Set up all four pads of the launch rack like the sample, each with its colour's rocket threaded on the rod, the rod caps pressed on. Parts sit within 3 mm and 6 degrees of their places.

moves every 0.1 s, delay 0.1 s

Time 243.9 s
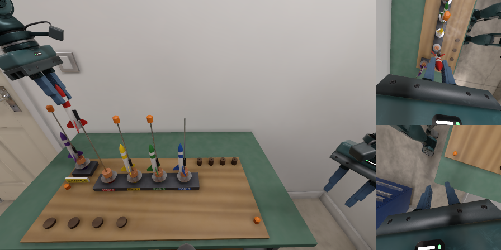C535 R588594302479597488450500586033e631546240 L412551344525597502502502400016e382513271 E500535

L500501500
hold
hold
L500506500
L501513500
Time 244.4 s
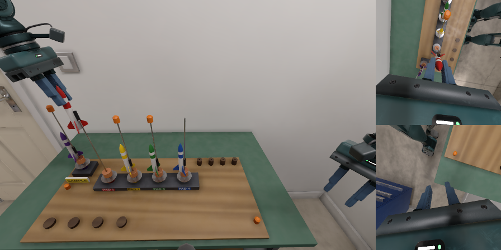C535 R588594302479597488450500586033e631546240 L412553344525597502502502400016e381513271 E500535

L502524500
L504533500e492518502
L505542500e491520501
L506546500e493517501
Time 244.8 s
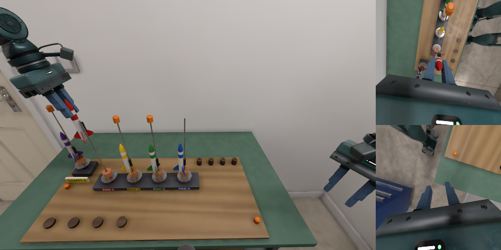C535 R588594302479597488450500586033e631546240 L413566344525597502502501400016e379520271 E500535

L505547500e495515502
L503548500
L501548500e494522502
L500546500
